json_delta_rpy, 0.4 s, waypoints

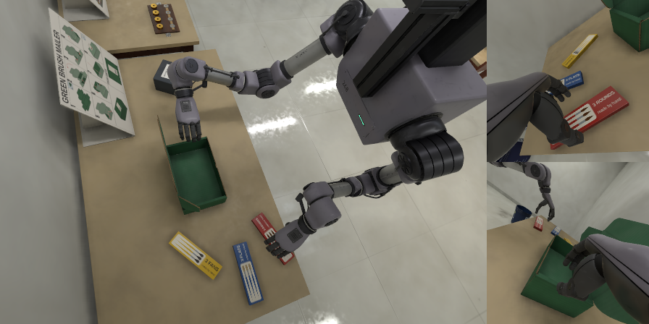R 536 -125 902, -2 34 -94, -3 94 34, 34, tips 15 22 124, 23 71 125, 5 72 125, -13 72 121, -33 72 109. L 312 301 845, 0 0 -100, -92 -40 0, 72, tips 15 -3 124, 24 -90 125, 5 -90 125, -15 -90 122, -37 -89 109. Base. Camera 598 332 1718, -24 -35 -91, -96 23 17

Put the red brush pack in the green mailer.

{"right": {"position": {"x": -0.1, "y": -0.2, "z": 0.0}, "thumb": {"thumb_x": 0.1, "thumb_y": -0.1, "thumb_z": -0.1}, "index": {"index_x": 0.1, "index_y": 0.5, "index_z": 0.0}, "middle": {"middle_x": 0.0, "middle_y": -0.8, "middle_z": 0.0}, "ring": {"ring_x": 0.2, "ring_y": -0.3, "ring_z": 0.0}, "little": {"little_x": 0.6, "little_y": -0.5, "little_z": 0.0}}, "left": {"position": {"x": 2.2, "y": -5.7, "z": -47.5}, "rotation": {"roll": -0.1, "pitch": 0.1, "yaw": 0.0}, "thumb": {"thumb_x": 0.1, "thumb_y": -0.6, "thumb_z": 0.0}, "index": {"index_x": 0.1, "index_y": 0.5, "index_z": 0.0}, "ring": {"ring_x": 0.0, "ring_y": -0.2, "ring_z": 0.0}, "little": {"little_x": 0.0, "little_y": -0.9, "little_z": 0.0}}, "base": {"forward": 0.1, "left": 0.0, "turn_left": 0.0}}
